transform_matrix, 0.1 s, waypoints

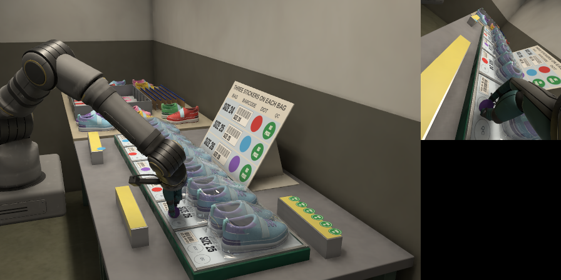R 424 -216 21, 2 5 -100, 47 88 5, 2, tips 12 29 104, 13 51 105, 5 37 62. Base. Camera 163 -1129 505, 35 89 -30, 93 -36 1
matrix: -0.883 0.469 0.025 0.424 0.470 0.881 0.045 -0.216 0.000 0.052 -0.999 0.021; gripper: 0.002; thumb: 0.012 0.029 0.104; index: 0.013 0.051 0.105; middle: 0.005 0.037 0.062
base: 0.000 0.000 0.000

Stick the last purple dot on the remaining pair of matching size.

matrix: -0.882 0.469 0.033 0.423 0.470 0.881 0.042 -0.215 -0.009 0.052 -0.999 0.020; thumb: 0.013 0.028 0.105; index: 0.013 0.052 0.105
base: 0.000 -0.001 0.000
